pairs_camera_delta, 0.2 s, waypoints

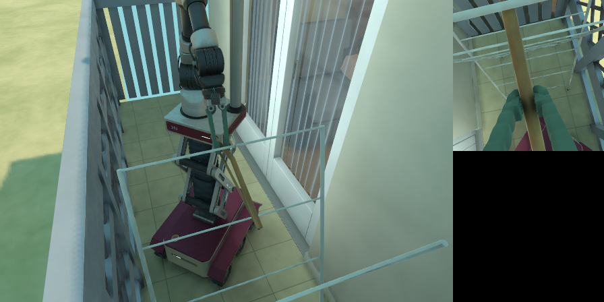R -14 -10 923, 14 95 28, -95 21 -25, 10. Camera 1807, 0 -77 -64

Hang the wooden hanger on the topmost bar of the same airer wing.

position x=-5 y=+4 z=+19 rotation rx=+0.1 ry=+0.0 rz=-0.1 grip=-10
